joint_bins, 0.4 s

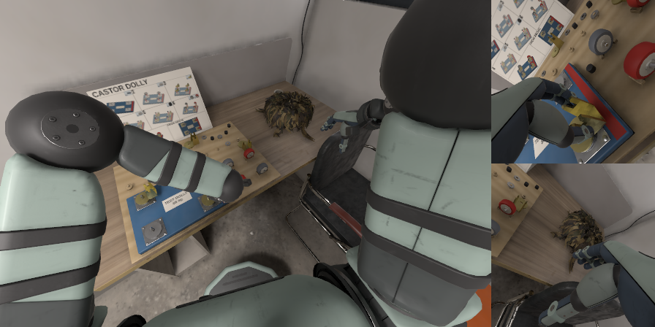R joints 157 -13 -60 124 -56 -13 -17, 421 -354 250, 0 0 -100, 100 0 0, 81, tips 13 -10 103, 18 89 104, 3 90 105, -11 90 102. L joints 129 -10 56 118 67 5 50, 426 25 71, -2 2 -100, -94 -34 1, 31, tips 12 -17 105, 19 -61 105, 5 -61 105, -8 -36 46. Torso joints 618. Base. Camera 127 -18 594, 60 -14 -79, -22 -97 0

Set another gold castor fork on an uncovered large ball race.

128 128 128 128 128 128 128 255 128 128 128 128 128 128 128 128 128 128 128 128 129 128 128 128 128 127 127 138 129 135 128 128 121 128 128 121 128 128 128 130 128 128 128 128
